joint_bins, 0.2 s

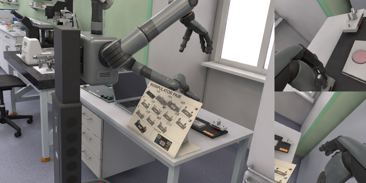R joints 109 142 -75 112 -73 89 -172, 337 -447 532, 0 1 -100, 98 -19 0, 96, tips 17 -13 122, 29 106 123, 6 107 125, -18 107 121. L joints 62 9 -73 55 36 -47 48, 678 -106 68, 1 0 -100, -92 40 0, 12, tips 17 -33 123, 25 -61 124, 6 -63 123, -14 -43 56. Torso joints 678. Base. Camera -470 -1392 715, 47 83 -31, 88 -47 7

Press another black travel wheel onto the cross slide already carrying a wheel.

128 128 128 128 128 128 128 255 128 128 128 128 128 128 128 128 128 128 128 128 128 127 128 126 128 129 127 0 129 129 129 128 128 128 128 128 128 128 128 128 128 128 128 128
